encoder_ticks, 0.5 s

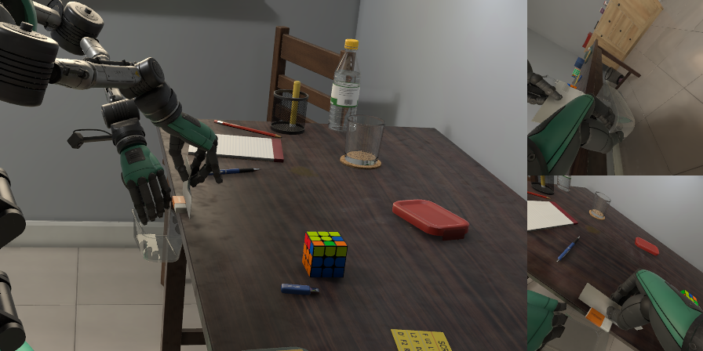R joints 41 93 -45 139 45 -53 73, 441 -261 815, 4 14 -99, 99 -11 2, 0, tips 15 36 124, 21 50 125, 4 49 125, -13 46 121, -28 89 109. L joints 84 19 -107 102 49 -24 -2, 389 -162 694, 27 -21 -94, 16 97 -17, 0, tips 15 -36 124, 21 -51 125, 4 -51 123, -12 -50 122, -29 -50 109. Torso joints 167. Camera -55 -1638 1343, 40 85 -33, 92 -39 9
2517,3101,1540,3633,2562,1449,2874,0,15,36,124,21,50,125,4,49,125,-13,46,121,-28,89,109,2999,2261,834,3212,2609,1772,2030,0,15,-36,124,21,-51,125,4,-51,123,-12,-50,122,-29,-50,109,167

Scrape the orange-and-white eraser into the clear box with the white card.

2512,3126,1535,3661,2554,1452,2896,0,14,46,121,20,42,122,4,46,123,-12,44,120,-28,90,109,2998,2262,834,3212,2608,1772,2030,0,13,-50,119,20,-47,124,4,-50,123,-12,-49,120,-28,-50,109,167
